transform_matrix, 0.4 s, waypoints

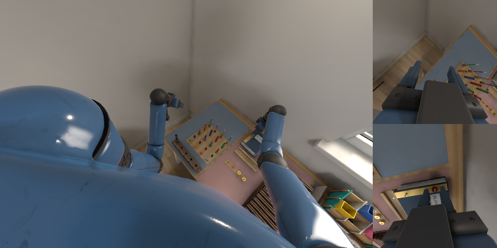R 659 -237 840, 0 0 -100, 88 -47 0, 28. L 511 301 1006, 56 0 -83, 12 -99 9, 70. Base. Camera 92 29 1595, 47 22 -86, 43 -90 0
right matrix: 0.466 0.885 0.003 0.659 0.885 -0.466 0.000 -0.237 0.001 0.003 -1.000 0.840; gripper: 0.028
left matrix: 0.818 0.123 0.561 0.511 0.151 -0.989 -0.003 0.301 0.555 0.087 -0.828 1.006; gripper: 0.070
base: 0.000 0.000 0.000

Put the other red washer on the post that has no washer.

right matrix: 0.438 0.899 -0.004 0.627 0.899 -0.438 -0.004 -0.230 -0.006 -0.001 -1.000 0.866
left matrix: 0.818 0.123 0.562 0.511 0.151 -0.989 -0.003 0.301 0.555 0.088 -0.827 1.006
